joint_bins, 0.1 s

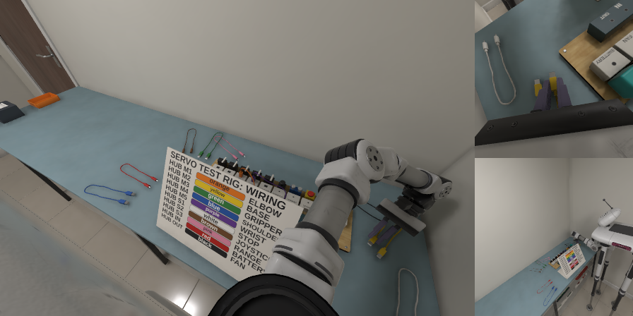R joints 6 97 126 62 44 101 152, 655 -258 37, -60 33 -73, 47 88 1, 13. Torso joints 669. Base. Camera 243 36 643, 63 31 -71, 44 -90 0

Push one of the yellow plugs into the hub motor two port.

123 136 124 139 128 123 123 0 128 128 128 128
